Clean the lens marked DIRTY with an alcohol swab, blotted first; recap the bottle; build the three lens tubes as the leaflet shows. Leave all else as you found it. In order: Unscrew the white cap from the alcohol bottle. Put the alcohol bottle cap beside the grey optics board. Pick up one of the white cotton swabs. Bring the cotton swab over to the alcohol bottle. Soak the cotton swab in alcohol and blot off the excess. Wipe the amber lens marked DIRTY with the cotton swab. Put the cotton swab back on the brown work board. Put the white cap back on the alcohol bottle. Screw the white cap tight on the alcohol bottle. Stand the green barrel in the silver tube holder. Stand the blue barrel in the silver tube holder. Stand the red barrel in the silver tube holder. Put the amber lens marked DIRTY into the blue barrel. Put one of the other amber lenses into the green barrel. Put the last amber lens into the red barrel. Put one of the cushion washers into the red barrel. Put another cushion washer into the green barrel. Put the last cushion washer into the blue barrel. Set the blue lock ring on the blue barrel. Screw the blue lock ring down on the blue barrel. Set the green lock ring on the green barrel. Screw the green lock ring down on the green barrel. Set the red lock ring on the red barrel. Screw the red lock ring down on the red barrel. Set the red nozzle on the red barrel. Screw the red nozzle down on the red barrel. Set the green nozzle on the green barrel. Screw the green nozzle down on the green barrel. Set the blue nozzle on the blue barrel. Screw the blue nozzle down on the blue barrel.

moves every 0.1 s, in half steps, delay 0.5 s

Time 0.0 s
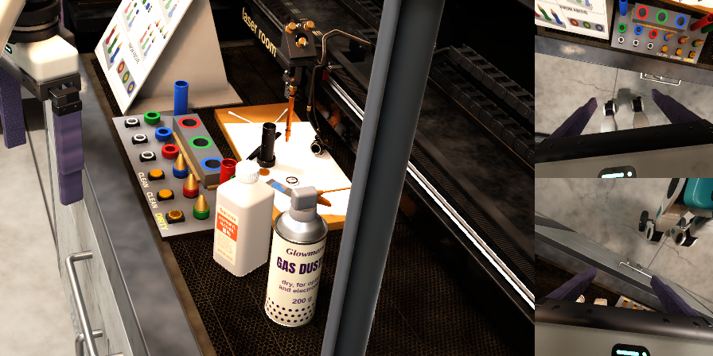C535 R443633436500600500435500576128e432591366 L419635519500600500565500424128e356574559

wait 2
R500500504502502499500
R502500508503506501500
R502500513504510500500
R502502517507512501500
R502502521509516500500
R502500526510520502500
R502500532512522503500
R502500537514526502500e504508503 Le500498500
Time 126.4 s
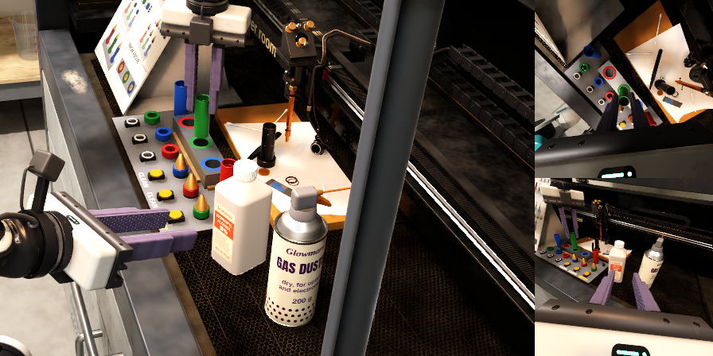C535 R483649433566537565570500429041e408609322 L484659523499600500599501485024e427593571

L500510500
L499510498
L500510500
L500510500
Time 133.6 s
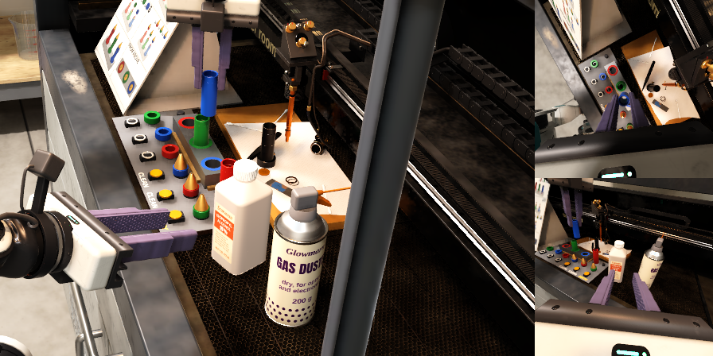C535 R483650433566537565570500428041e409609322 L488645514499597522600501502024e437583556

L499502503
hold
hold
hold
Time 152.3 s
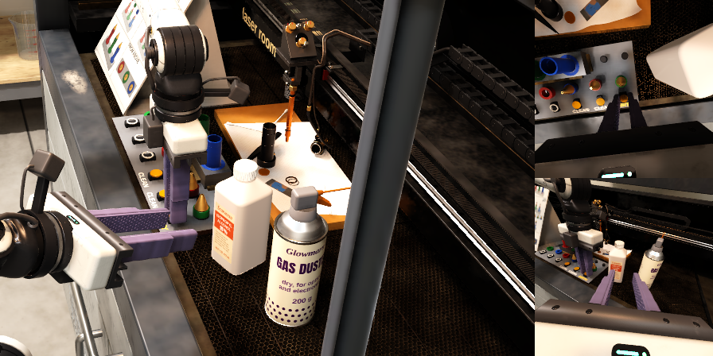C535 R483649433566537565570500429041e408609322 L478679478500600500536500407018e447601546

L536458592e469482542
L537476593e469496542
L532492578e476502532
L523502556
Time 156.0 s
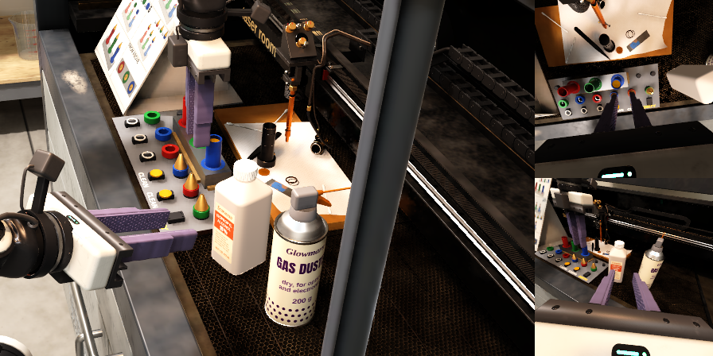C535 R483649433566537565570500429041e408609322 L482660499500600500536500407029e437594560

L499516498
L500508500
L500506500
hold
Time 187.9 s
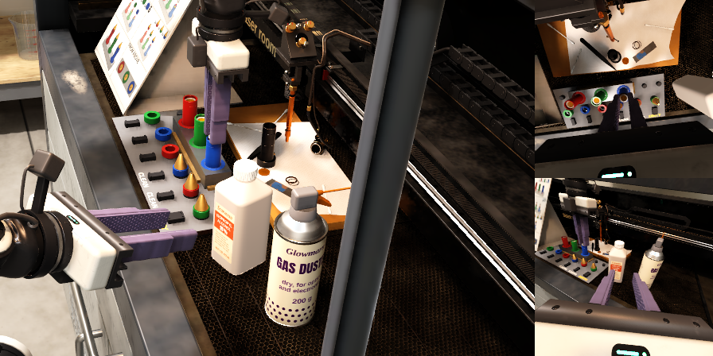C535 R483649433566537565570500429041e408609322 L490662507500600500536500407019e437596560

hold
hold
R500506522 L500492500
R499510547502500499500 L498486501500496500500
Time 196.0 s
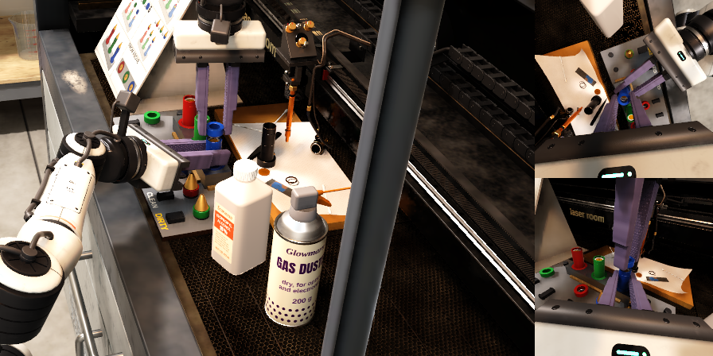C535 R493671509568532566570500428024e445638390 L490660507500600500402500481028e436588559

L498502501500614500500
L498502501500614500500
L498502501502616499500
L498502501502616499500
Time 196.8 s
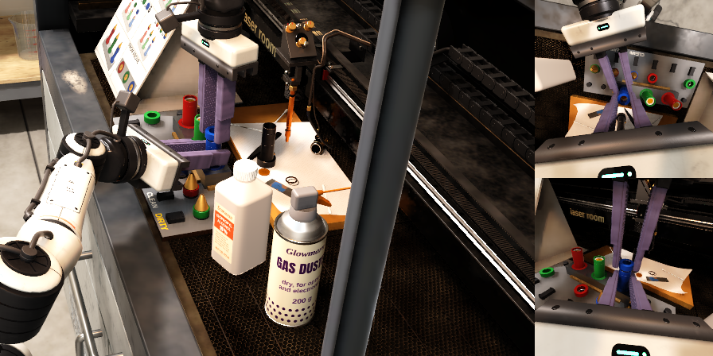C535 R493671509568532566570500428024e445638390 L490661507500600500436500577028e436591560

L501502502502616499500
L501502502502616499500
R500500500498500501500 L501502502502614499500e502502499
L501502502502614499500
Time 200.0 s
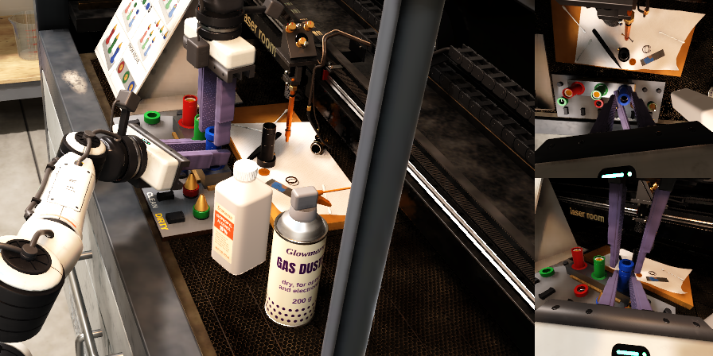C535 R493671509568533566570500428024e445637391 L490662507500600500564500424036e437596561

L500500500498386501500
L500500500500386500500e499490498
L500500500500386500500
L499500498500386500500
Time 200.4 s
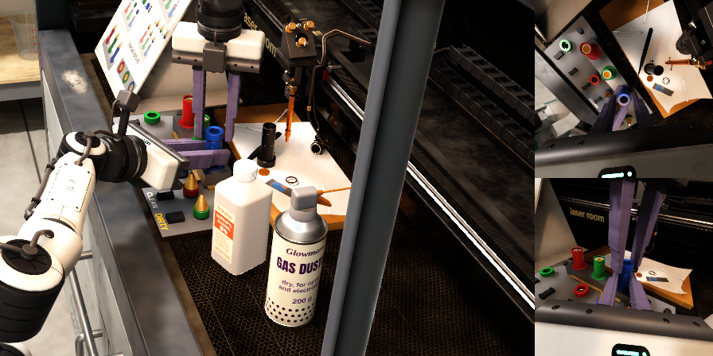C535 R493671509568533566570500428024e445637391 L490661507501600500600499499036e437595561

L500500500500386500500
L500500500500386500500
L500500500500386500500e497486499
L500500500500386500500
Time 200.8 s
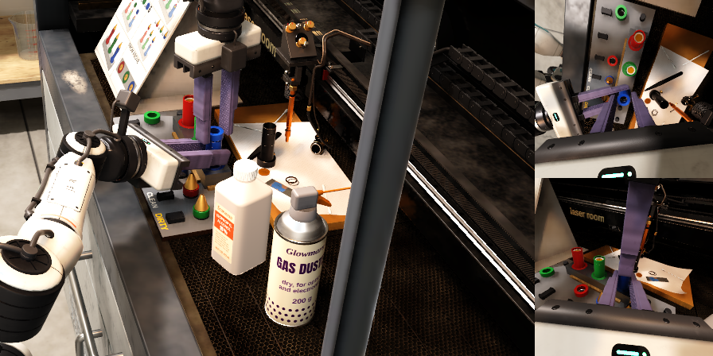C535 R493671509568533566570500428024e445637391 L490662507500600500565500576036e437593560

L500498500500388500500
L500500500500390500500
L500500500500402500500
L500500500500422500482
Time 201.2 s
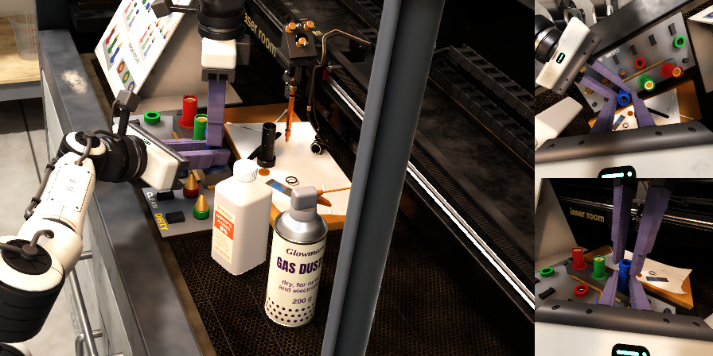C535 R493671509568533566570500428024e445637391 L490662507500600500495500600036e437593560

L500500500500456500500
hold
hold
hold
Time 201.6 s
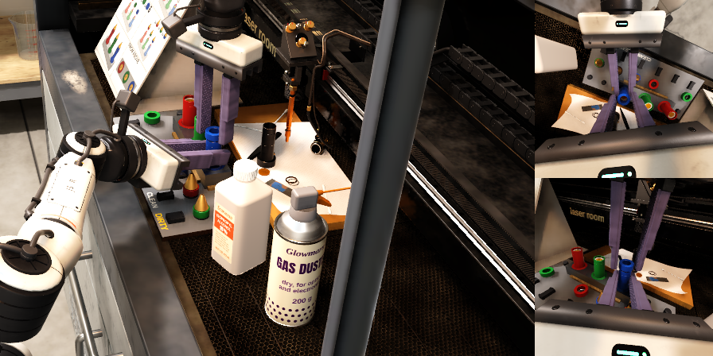C535 R493671509568533566570500428024e445637391 L490661507500600500422500562036e436590560

hold
L500500500500532500500
L500500500500566500500
L500500500500590500500e500500500
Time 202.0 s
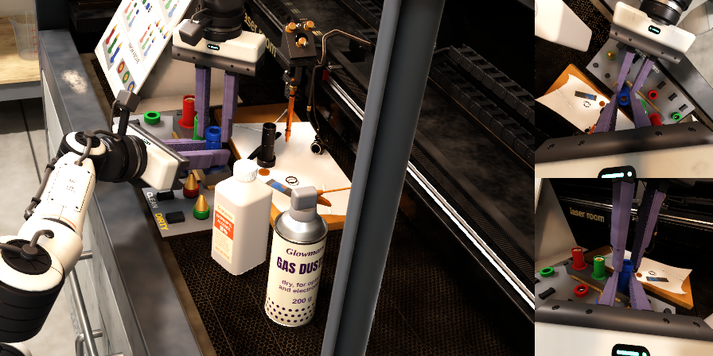C535 R493671509568533566570500428024e445637391 L490661507500600500404500529027e436590560

L500500500500604500500
L500500500500612500500
L498500501500614500500
L498500501500614500500
L498500501502614499500e500502500
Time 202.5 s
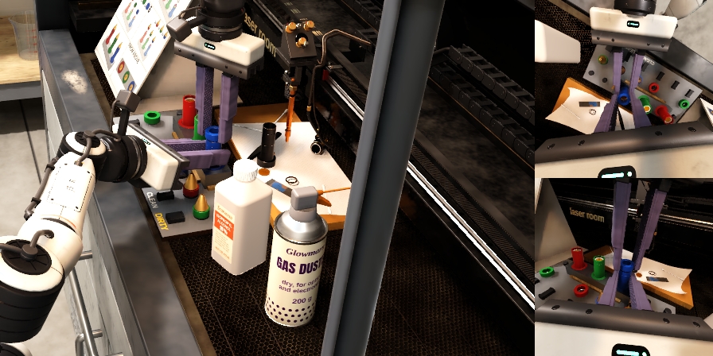C535 R493671509568533566570500428024e445637391 L490661507500600500419500559027e436591560

L498500501502614499500
L500500500502614499500
L500500500501614502500
L501500502501614502500
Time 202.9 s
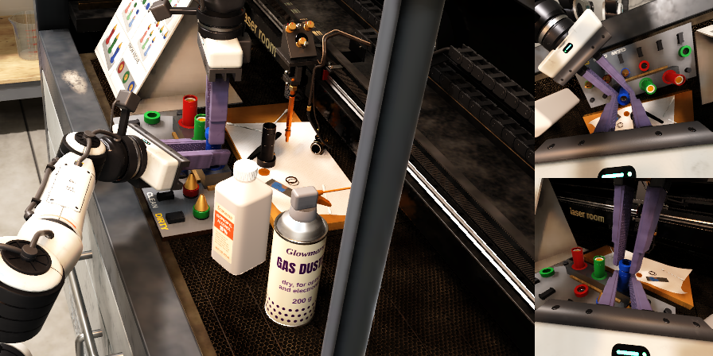C535 R493671509568532566570500428024e445638391 L490661507500600500491500600027e436592560

L499500503502614499500e500498500
L498498501501614497500
L500500500502614499500
L501500502500614500500
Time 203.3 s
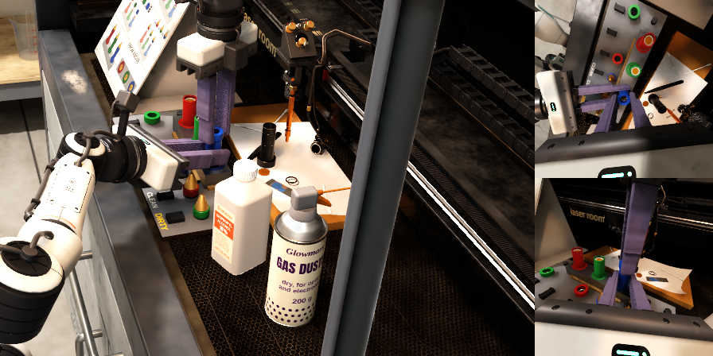C535 R493671509568532566570500428024e445638390 L490662507501600500562500579027e436593561

L501500502500614500500
L501500502502614499500
L500500500502614499500e500500500
L500500500502614499500
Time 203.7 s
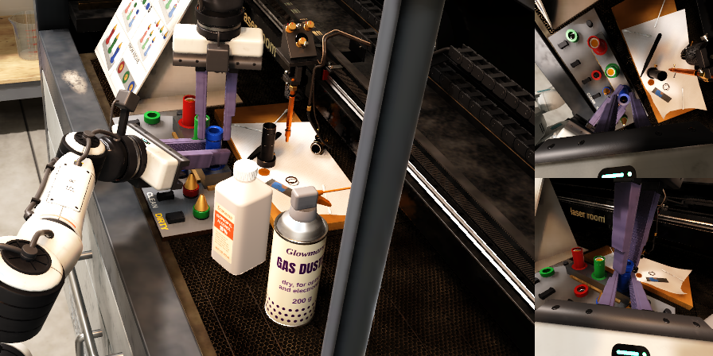C535 R493670509568532566570499428024e445637391 L490661507501600500600499493027e437594561

L500498500500614500500
L500498500500610500500
L500500500502596499500
L500500500502578499510
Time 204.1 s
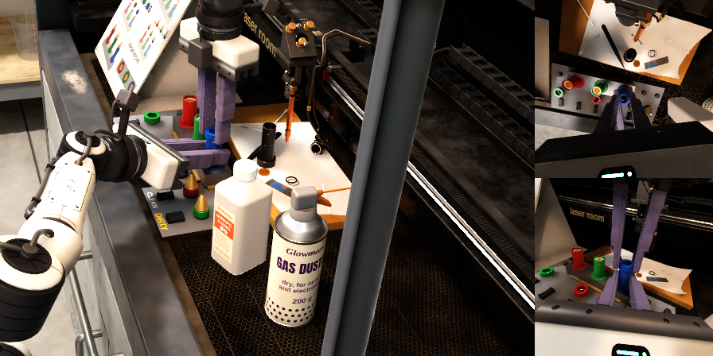C535 R493671509568533566570500428024e445637391 L490662507500600500560500420027e437597561

L500500500500544500509
L500498500500514500500
hold
L500500500
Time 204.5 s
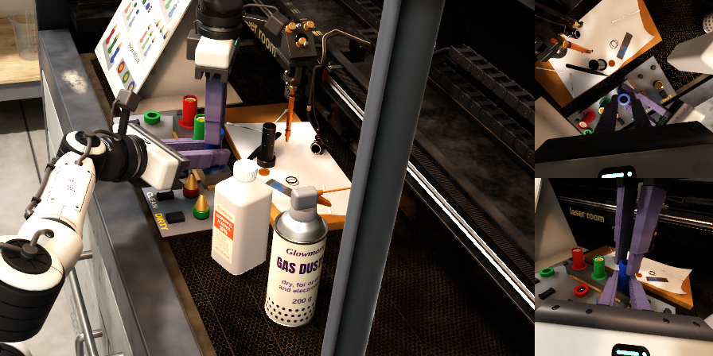C535 R493670509568533566570500428024e445637391 L490662507500600499480499402027e437597561

hold
L500500500500494500500e501490497
L500500500500470500500
L500500500500438500500
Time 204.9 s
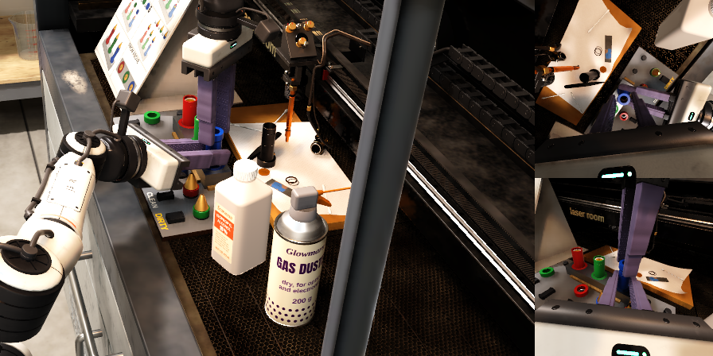C535 R493671509568533566570500428024e445637391 L490661507500600499454500411037e437598561

L500500500500412500500
L500500500500394500500
L500500500500388500500
L500500500500386500500e501492497
L500500500498386501500
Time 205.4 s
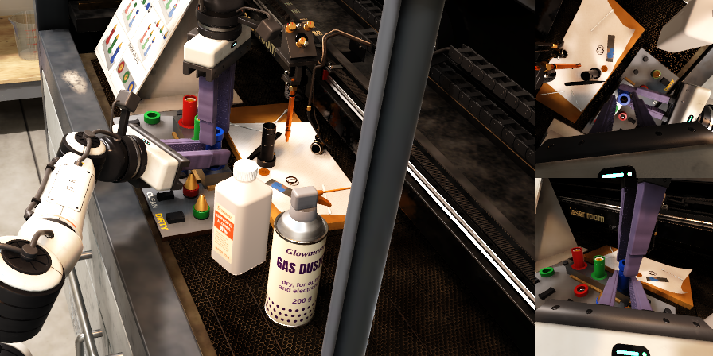C535 R493671509568533566570500428024e445637391 L490661507500600500463500407036e437597561

L500500500498386501500
R500500500 L500500500500386500500
L500500500500386500500e496490502
L500500500500386500500
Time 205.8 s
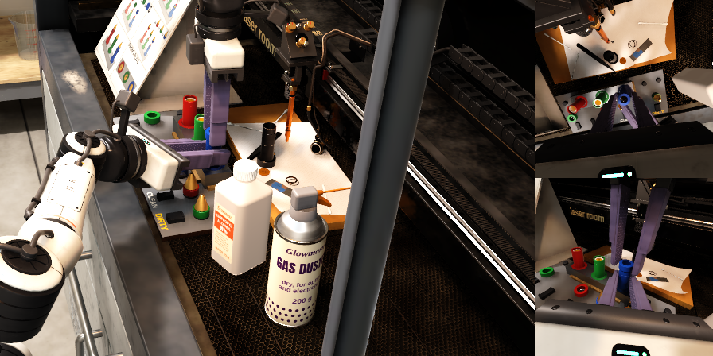C535 R493671509568533566570500428024e445637391 L490662507500600500536500407036e437597561

L500500500500386500500
L500500500500386500500
L500500500499386498500
L500500500499386498500e496490502
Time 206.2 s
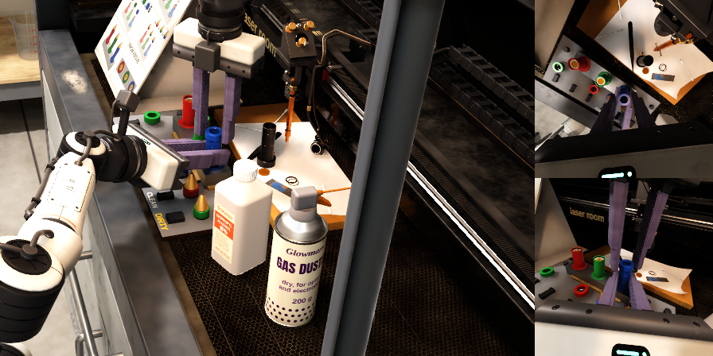C535 R493671509568533566570500428024e445637391 L490662507500600500595500468036e437596561

L500500500500386500500
L500500500498386501500
L500500500500386500500
L500500500500386500500e497488499
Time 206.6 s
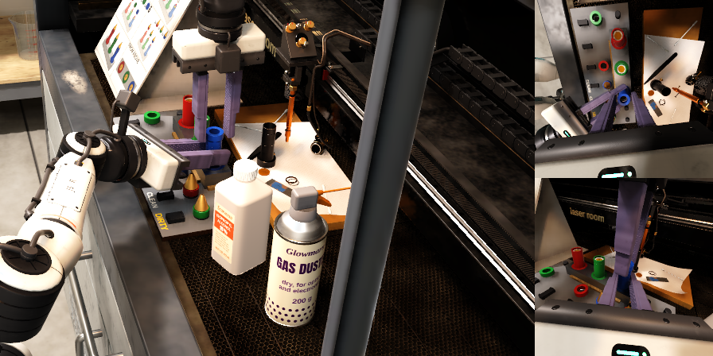C535 R493671509568533566570500428024e445637391 L490662507500600500586500551036e437594560

L500500500500386500500
L500500500500386500500
L500498500500390500500
L500500500500404500500
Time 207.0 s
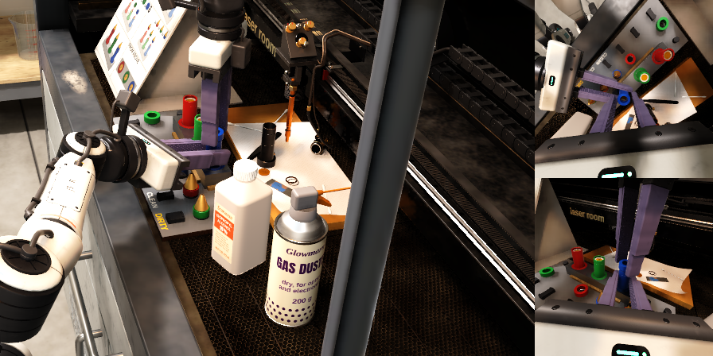C535 R493671509568533566570500428024e445637391 L490662507500600500517500599036e437593560

L500500500500424500482
L500500500500456500500
hold
L500500500500498500500
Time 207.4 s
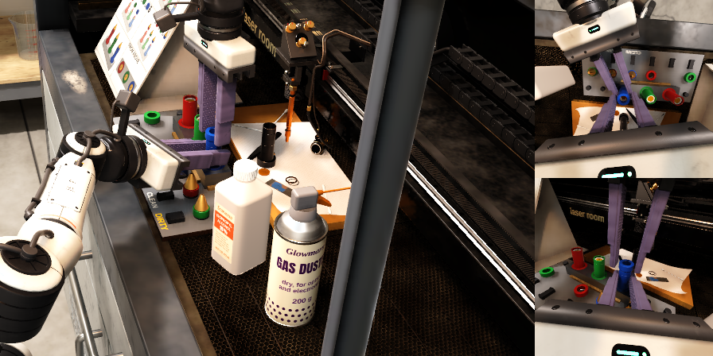C535 R493671509568533566570500428024e445637390 L490662507500600500436500577036e436591560

hold
hold
hold
hold
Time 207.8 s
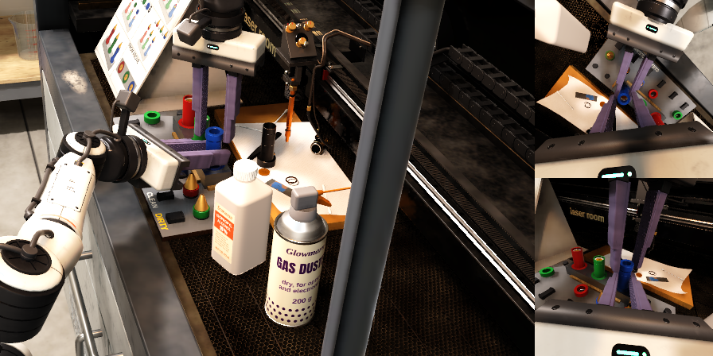C535 R493671509568533566570500428024e445637391 L490661507500600500405500530036e436590560

L500500500500532500500
L500500500500566500500e500498500
L498500501500590500500
L498500501500604500500
L498502501500612500500
L500500500500614500500
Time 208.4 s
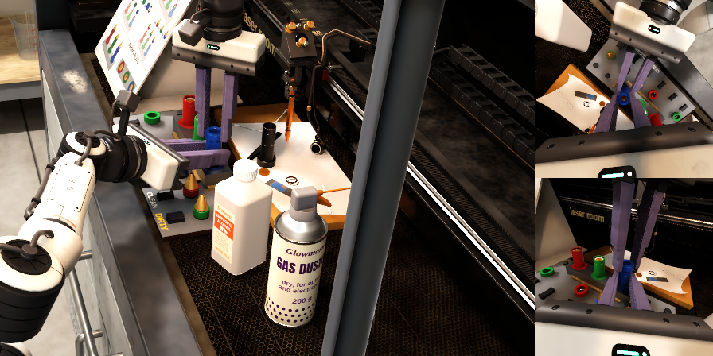C535 R493671509568533566570500428024e445637391 L490661507500600500404500529027e436590560

L498500501503614501500
L498500501502614499500e503498496
L498500501502614499500
L498500501502614499500
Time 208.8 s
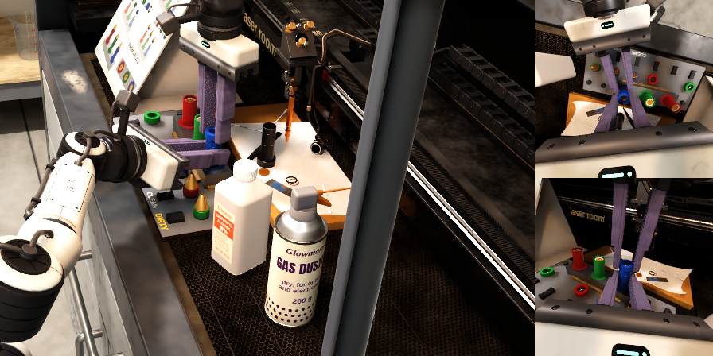C535 R493670509568532566570500428024e445637391 L490661507501600500432501574027e436591560

L499500503503614501500
L499500503503614501500
L499500503502614499500
L499500503502614499500
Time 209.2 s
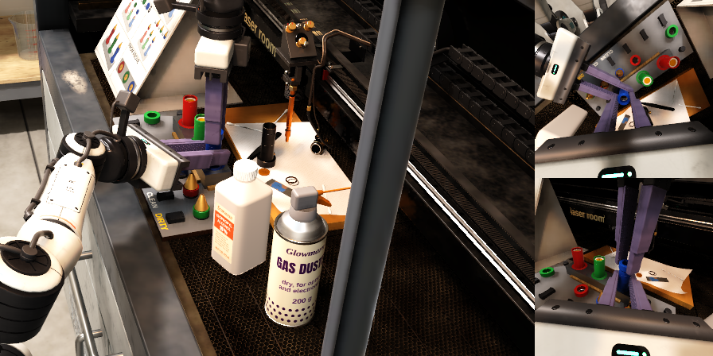C535 R493671509568532566570500428024e445638390 L490662507500600500523500597027e436593561

L501500502502614499500e500500500
L501500502502614499500
L501500502502614499500
L501502502502614499500
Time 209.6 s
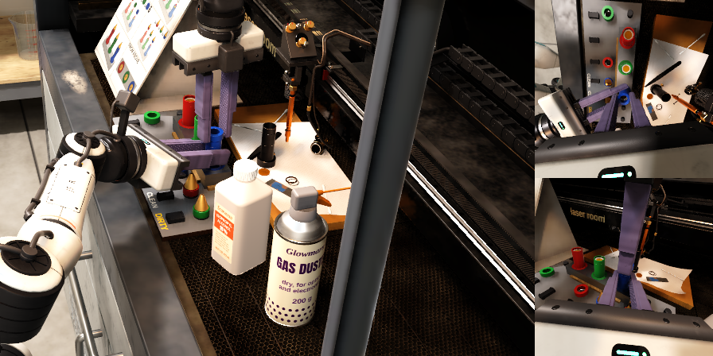C535 R493671509568532566570500428024e445638391 L490662507500600500589500546027e437594561

L501500502502614499500
L501500502502614499500e500500500
L501500502502612499500
L500500500502610499500
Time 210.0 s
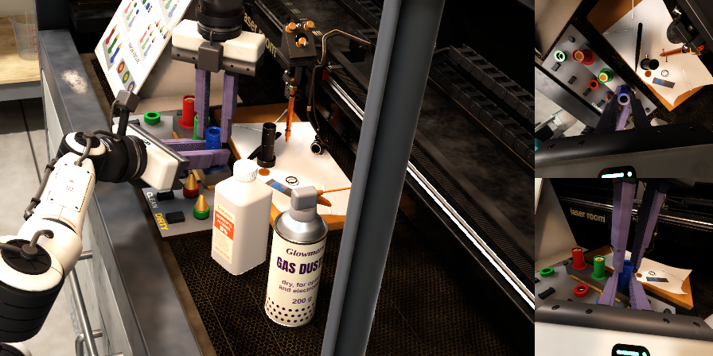C535 R493671509568532566570499428024e445637391 L490662507500600499592500462027e437595561

L500500500500598500500
L500500500500578500510
L500500500502544499509
hold
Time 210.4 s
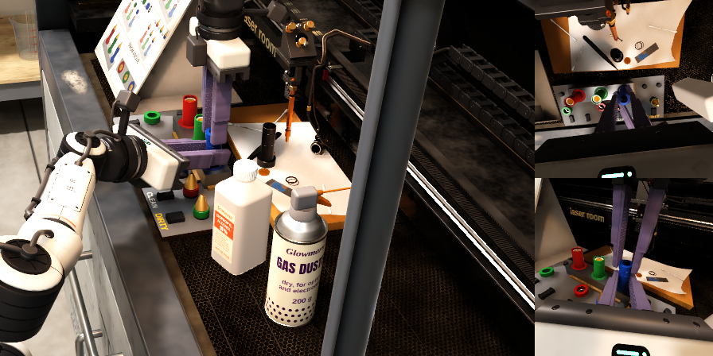C535 R493671509568533566570500428024e445637391 L490662507500600500531500405027e437597561

L500500500500502500500
hold
hold
L500500500500494500500
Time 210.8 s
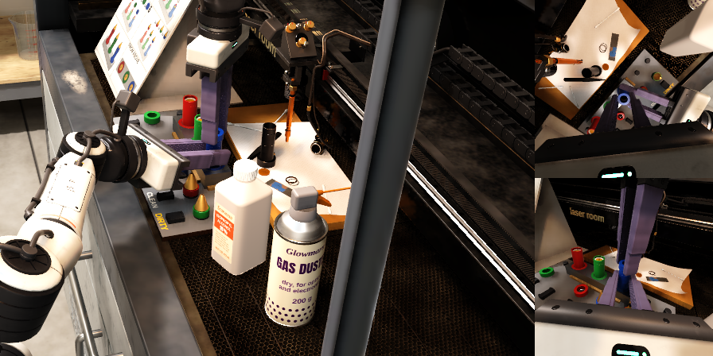C535 R493671509568533566570500428024e445637391 L490662507500600500460500408027e437598561

L500500500500468500500e496490502
L500500500500438500500
L500500500500412500500
L500500500500394500500
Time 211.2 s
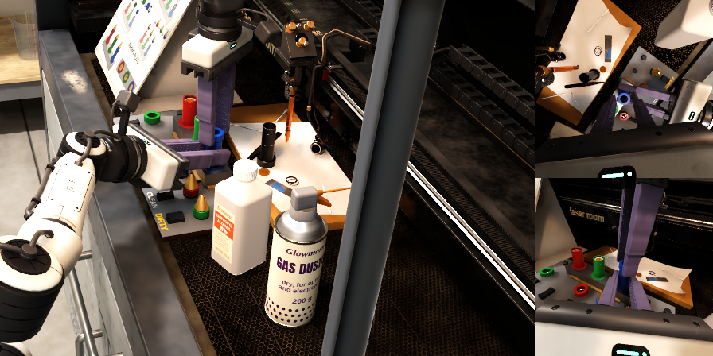C535 R493671509568533566570500428024e445637390 L490662507500600500454500411036e437598561

L500500500500388500500
L500500500500386500500
L500500500500386500500e498494501
L500500500500386500500
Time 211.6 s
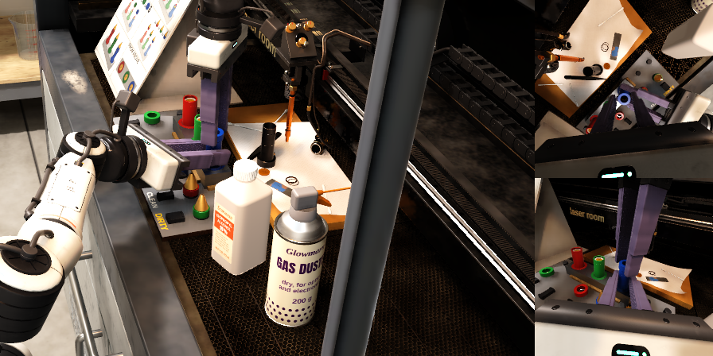C535 R493671509568533566570500428024e445637390 L490662507500600500477500403036e437597561

L500500500500386500500
L500500500497386499500e496490502
L500500500499386498500
L500500500500386500500
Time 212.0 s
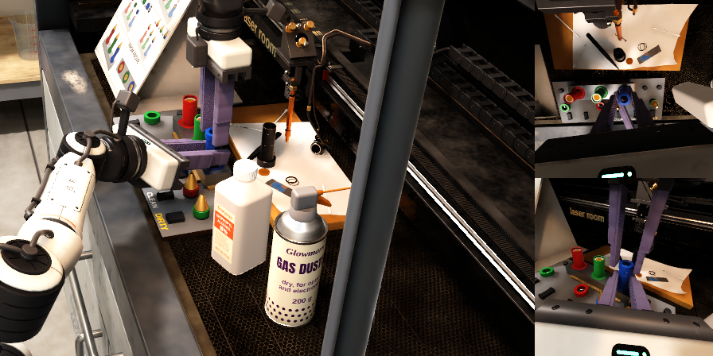C535 R493671509568533566570500428024e445637391 L490662507500600500556500417036e437597561

L500500500498386501500
L500500500498386501500
L500500500500386500500
L500500500500386500500e499488498
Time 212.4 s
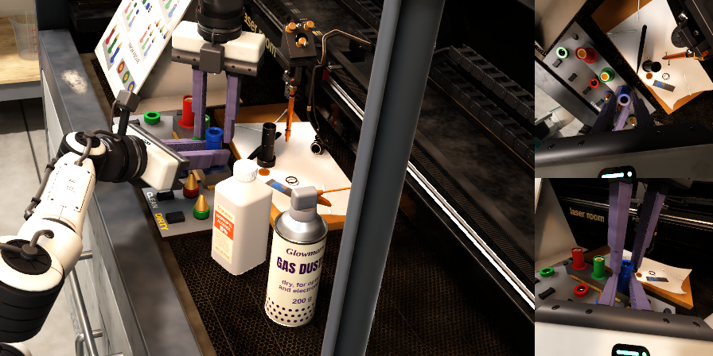C535 R493671509568533566570500428024e445637391 L490662507500600500599500489036e437595561

L500500500500386500500
L500500500500386500500
L500500500500386500500
L500500500500388500500
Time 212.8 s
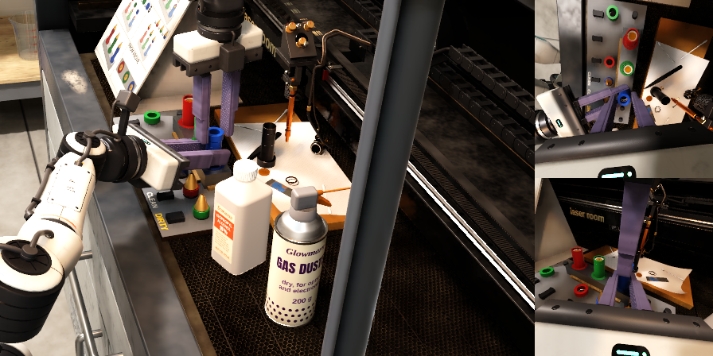C535 R493671509568533566570500428024e445637391 L490662507500600500573500568036e437594561

L500500500500388500500e499490498
L500500500500388500500
L500500500500402500500
L500500500500424500482
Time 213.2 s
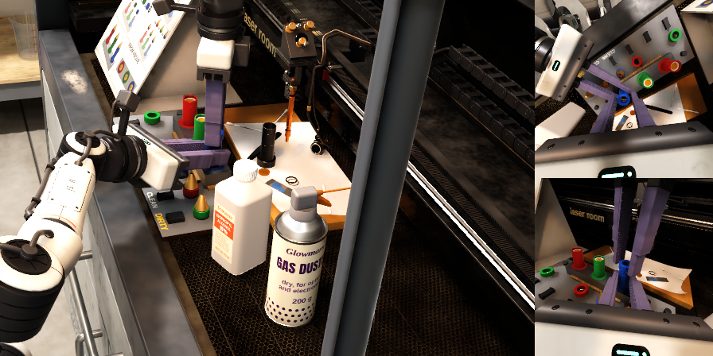C535 R493671509568533566570500428024e445637391 L490662507500600500495500600036e436592560

L500500500500456500500
hold
hold
hold
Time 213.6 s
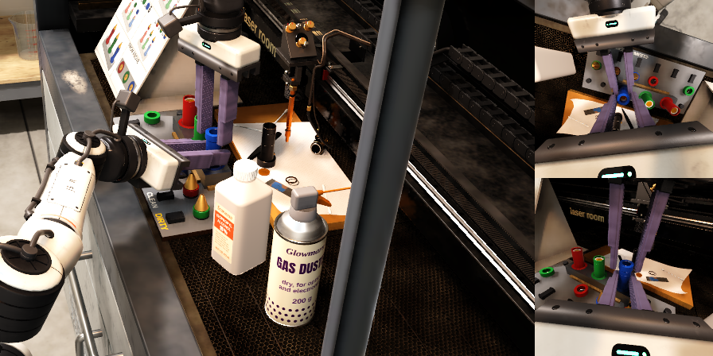C535 R493671509568533566570500428024e445637391 L490662508500600500428500570036e436591560

hold
hold
hold
L500500500500530500500
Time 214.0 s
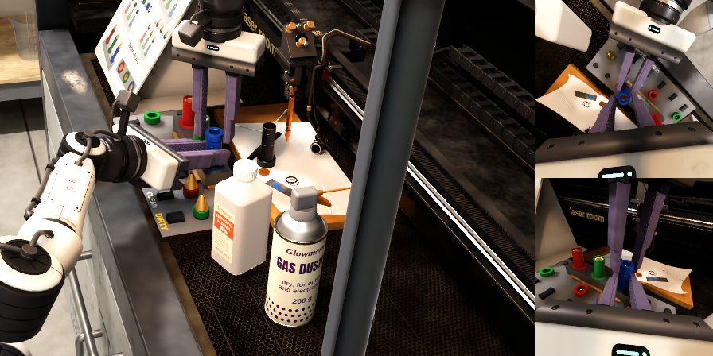C535 R493671509568533566570500428024e445637391 L490662507500600500404500529034e436591560

L500500500500564500500e500500500
L500500500500590500500
L500500500500606500500
L498500501500612500500
L498500501502614499500e500500500
L498500501502614499500
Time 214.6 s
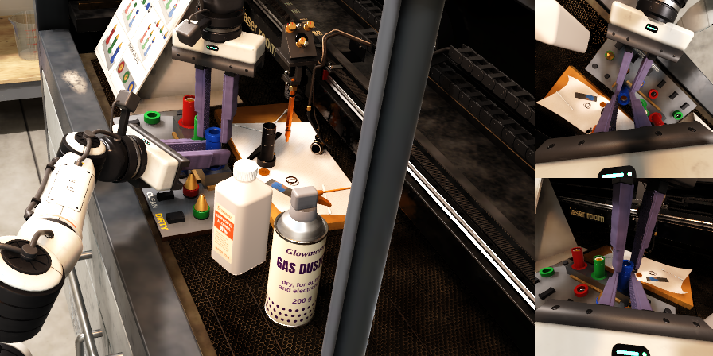C535 R493671509568533566570500428024e445637391 L490662507500600500408500538027e436591560

L498500501501614502500
L498500501501614502500
L498500501502614499500
L498500501502614499500
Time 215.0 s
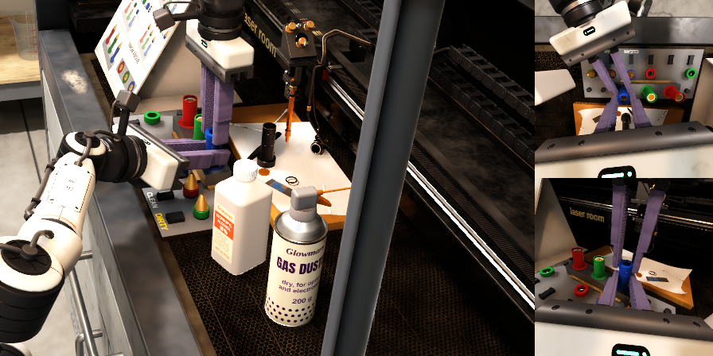C535 R493671509568533566570500428024e445637391 L490662507500600500450501586027e436592561

L500500500500614500500e502502499
L501500502501614502500
L501500502500614500500
L500500500500614500500
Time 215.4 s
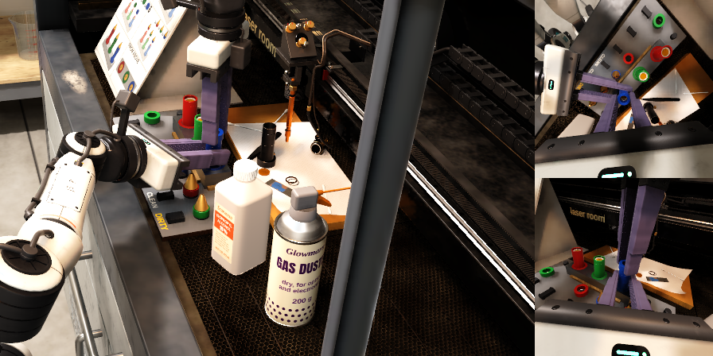C535 R493671509568533566570500428024e445637391 L490662507500600500543500590027e437593560

L500500500502614499500
L500500500502614499500e498498501
L500500500500614500500
L500500500500614500500
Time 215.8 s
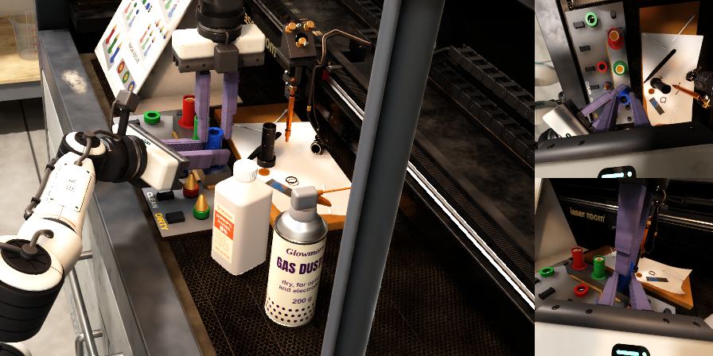C535 R493671509568533566570500428024e445637391 L490662507500600500597500526027e437594561

L498500501502614499500
L498500501502616499500
L498500501501614502500
L501500502501600502500e500502500
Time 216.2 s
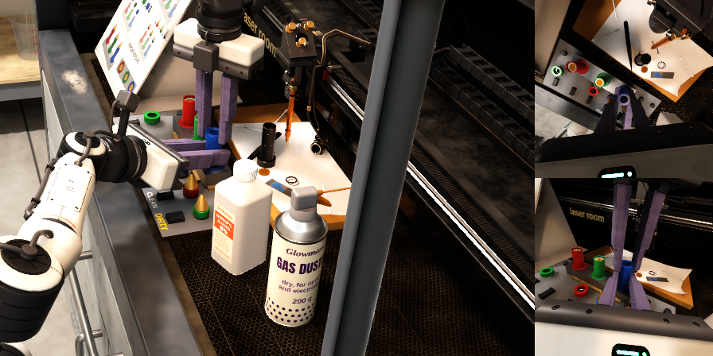C535 R493671509568532566570500428024e445638391 L490662507500600500582500443027e437596561

L501500502500580500500
L501500502502546499500
L500500500502518499500
hold
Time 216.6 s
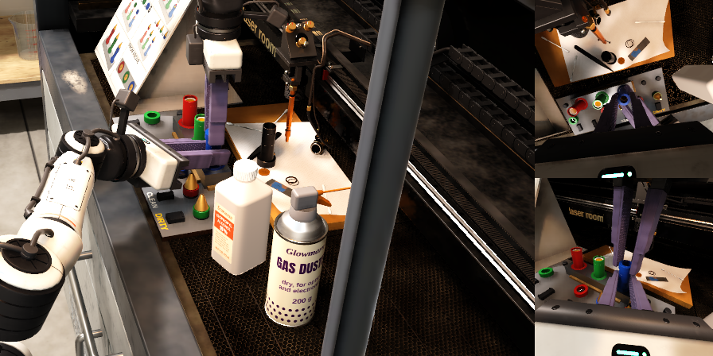C535 R493671509569533565569500428023e445638391 L490662507501600500511500401028e437597561

hold
R498500501500498500519 L500500500500502500510
L500500500500502500508
hold
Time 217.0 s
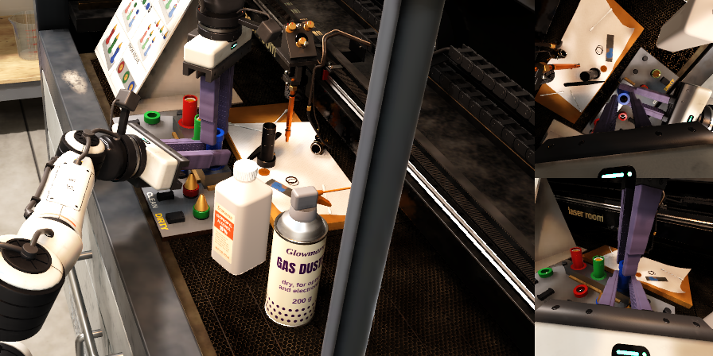C535 R493671509569533565569500427023e445638391 L490662507500600500456500410028e437598561

hold
hold
hold
hold
